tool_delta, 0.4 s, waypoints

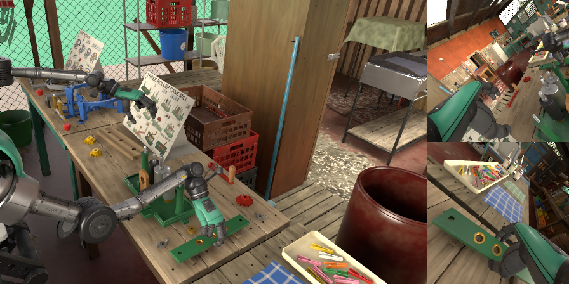R 58 800 808, -1 100 -1, 65 -1 -76, 41, tips 15 21 124, 24 77 125, 6 77 125, -10 40 59, -21 39 54. L -220 586 1183, 42 91 -2, -91 42 3, 65, tips 15 -7 125, 24 -87 126, 6 -87 125, -10 -40 66, -22 -39 60. Base. Camera 840, 4 49 87, 100 -8 0

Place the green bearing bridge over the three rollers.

R501464418500500467485t505544481i498475493m499476491r500502497l500501498 L501502498500500500501t500500500i500500500m500500500r500500500l500500500 B500500500
